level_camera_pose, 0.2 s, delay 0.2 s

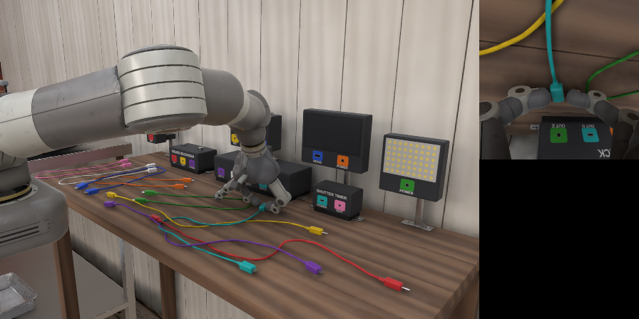R 61 383 975, 15 93 33, -80 -8 59, 19, tips 0 -23 157, 30 126 156, 0 20 160, -30 123 159. Base. Camera 392, 0 25 97, 100 0 0
R515596494515593533420492559019t500500500i500500500m500500500r500500500 B500500500

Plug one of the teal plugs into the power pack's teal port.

R515594494515593533420492559021t500499500i500499501m500501500r500502498
